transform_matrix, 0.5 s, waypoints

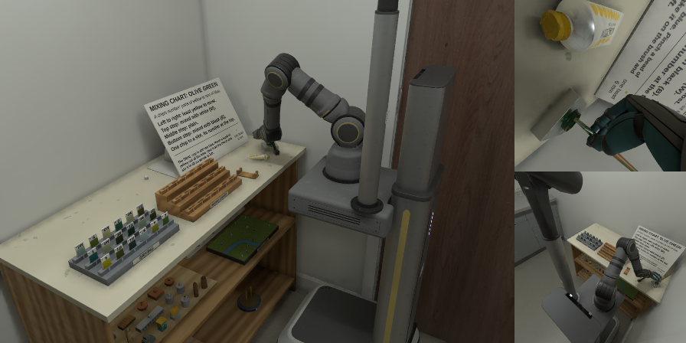R 493 -242 859, 6 -95 -31, 98 11 -14, 4, tips 12 30 105, 17 46 106, 3 48 104. Base. Camera -331 1160 1535, 47 -75 -46, -86 -52 -3
matrix: -0.172 0.983 0.063 0.493 0.299 0.113 -0.947 -0.242 -0.938 -0.144 -0.314 0.859; gripper: 0.004; thumb: 0.012 0.030 0.105; index: 0.017 0.046 0.106; middle: 0.003 0.048 0.104
base: 0.000 0.000 0.000

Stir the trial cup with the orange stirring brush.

matrix: -0.172 0.983 0.063 0.487 0.299 0.113 -0.947 -0.250 -0.939 -0.144 -0.314 0.859; gripper: 0.000; thumb: 0.013 0.039 0.103; index: 0.017 0.039 0.103; middle: 0.003 0.046 0.103
